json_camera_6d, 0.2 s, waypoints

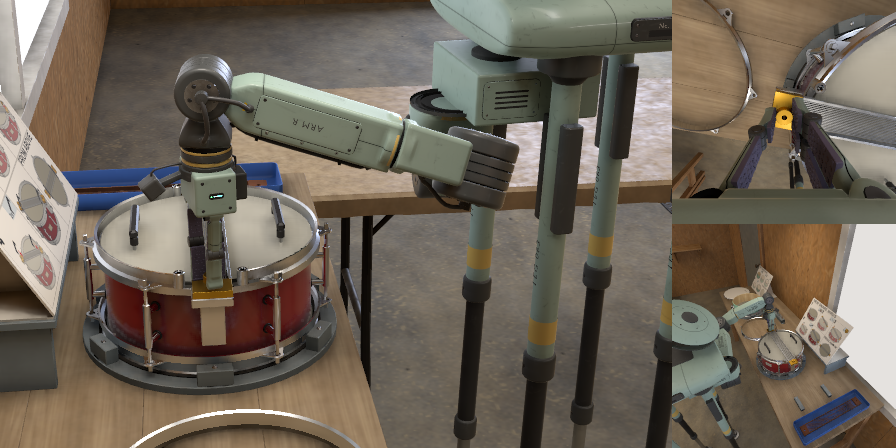R -162 60 1449, -1 91 41, -35 -39 85, 20. Base. Camera 1658, 1 -91 -41
{"arm": {"position": [-0.162, 0.060, 1.449], "rotation": [-0.937, 0.133, -0.324, -0.350, -0.386, 0.854], "gripper": 0.020}, "base": [0.000, 0.000, 0.000]}

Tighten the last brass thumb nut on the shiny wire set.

{"arm": {"position": [-0.161, 0.059, 1.449], "rotation": [-0.874, -0.208, 0.439, 0.486, -0.354, 0.799], "gripper": 0.013}, "base": [0.000, -0.001, 0.000]}
